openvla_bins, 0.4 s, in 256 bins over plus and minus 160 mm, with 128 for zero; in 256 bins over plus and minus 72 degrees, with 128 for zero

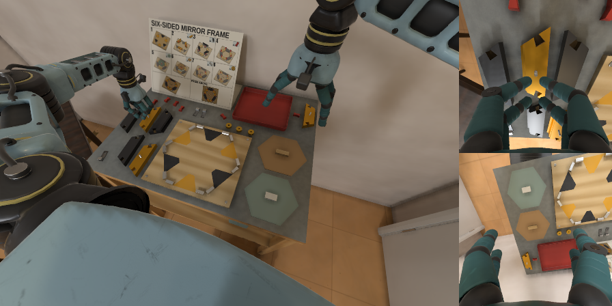R 154 -108 409, 0 54 84, -88 -40 26, 112, tips 19 -66 131, 19 66 131, -19 66 131, -19 -66 131. L -359 -163 734, -2 61 79, 97 21 -13, 10, tips 19 13 129, 19 -13 129, -19 -13 129, -19 13 129. Base. Head 28 57. Camera 590, 0 -54 -84

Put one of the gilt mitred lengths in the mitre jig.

128 128 128 128 128 128 255 128 128 128 128 128 128 128 128 128 128 128 128 128 128 128 128 128 128 41 128 132 130 128 124 130 128 124 130 128 132 130 128 128 128 128 128
